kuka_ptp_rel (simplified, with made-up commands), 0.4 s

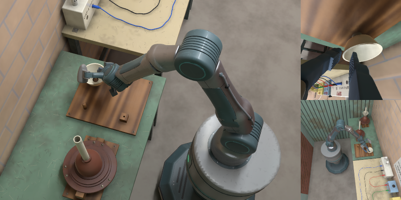R joints 8 26 119 93 -23 -36, 602 -175 833, 45 -46 -77, 88 37 29, 25. Torso joints 35. Camera 270 490 2063, 8 -43 -90, -97 -24 3

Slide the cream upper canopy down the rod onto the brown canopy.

PTP_REL {A1 1.02, A2 1.97, A3 0.98, A4 -8.30, A5 0.89, A6 8.47}
GRIP(20.7)
